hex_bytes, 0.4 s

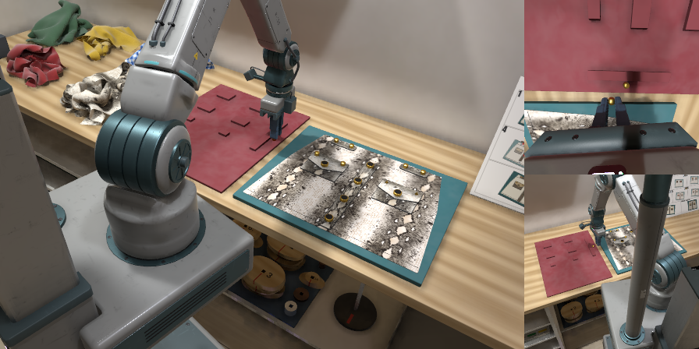R 62 654 1003, 0 100 1, 46 -1 89, 12. Base. Camera 712, 2 62 78, 100 -4 0

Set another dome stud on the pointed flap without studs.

3C97B970B80880725CFFF800800800
